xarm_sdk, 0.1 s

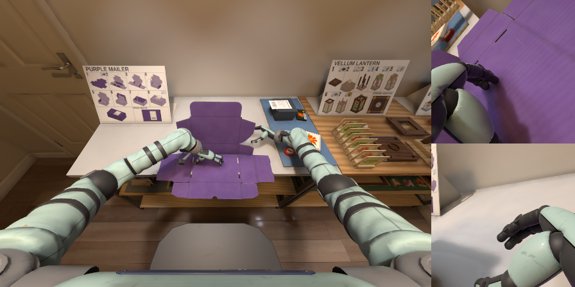R 573 -176 853, -21 89 -41, 97 23 0, 49, tips 13 8 104, 18 70 105, 3 70 105. L 440 34 806, -3 -1 -100, 1 100 -1, 81, tips 12 20 97, 17 -96 99, 1 -99 97. Base. Head 0 49. Camera 107 2 1412, 60 0 -80, 0 -100 0
right.set_servo_cartesian([572.5, -175.6, 852.6, 179.4, -65.8, 103.7])
right.set_gripper_position(517)
right.move_thumb(12.7, 8.4, 104.3)
right.move_index(17.6, 69.9, 105.2)
right.move_middle(3.2, 70.0, 105.2)
left.set_servo_cartesian([439.6, 34.5, 805.7, -179.1, -1.6, 179.4])
left.set_gripper_position(850)
left.move_thumb(12.3, 20.4, 97.4)
left.move_index(17.1, -96.2, 99.1)
left.move_middle(1.1, -99.3, 96.9)
base.move(0.0, 0.0, 0.0)
head.move(0.1, 48.6)

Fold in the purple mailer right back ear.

right.set_servo_cartesian([574.2, -176.2, 851.3, 179.7, -65.9, 103.5])
right.move_thumb(12.6, 8.6, 104.3)
right.move_index(17.6, 70.7, 105.1)
right.move_middle(3.3, 69.9, 105.2)
left.set_servo_cartesian([438.3, 35.5, 793.0, -181.0, -2.2, 179.2])
left.move_thumb(13.3, 12.5, 100.9)
left.move_index(17.2, -91.3, 101.1)
left.move_middle(3.1, -95.8, 99.9)
base.move(-0.1, -0.2, 0.0)
